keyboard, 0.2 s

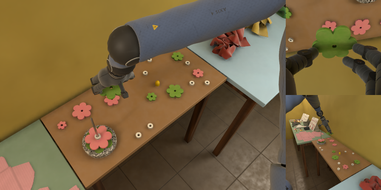R -121 679 536, -24 88 41, -91 -6 -41, 60, tips 0 -42 176, 15 49 179, -15 31 176. Base. Camera 893, 0 82 58, 100 0 0

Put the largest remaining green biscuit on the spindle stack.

> a14 r24 s35 q2 x15
